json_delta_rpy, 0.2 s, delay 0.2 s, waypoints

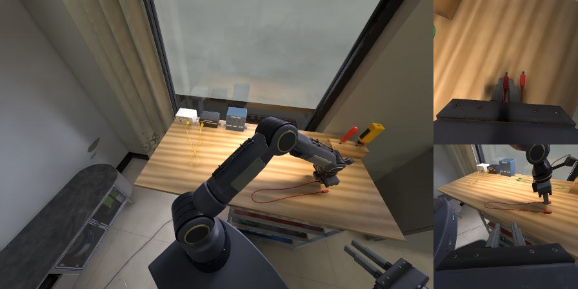R 372 -188 159, 29 83 -47, 94 -33 0, 24. L 645 -50 49, 37 -18 -91, -58 -81 -8, 10. Base. Camera 27 55 703, 46 49 -74, 73 -69 0

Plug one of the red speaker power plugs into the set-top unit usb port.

{"right": {"position": {"x": 24.7, "y": 87.3, "z": -9.5}, "rotation": {"roll": 1.2, "pitch": 0.5, "yaw": 9.9}}, "left": {"position": {"x": -46.8, "y": 67.7, "z": 27.6}, "rotation": {"roll": -4.6, "pitch": -1.0, "yaw": -8.7}, "grip": 0.00}, "base": {"forward": -0.1, "left": 0.6, "turn_left": 0.0}}
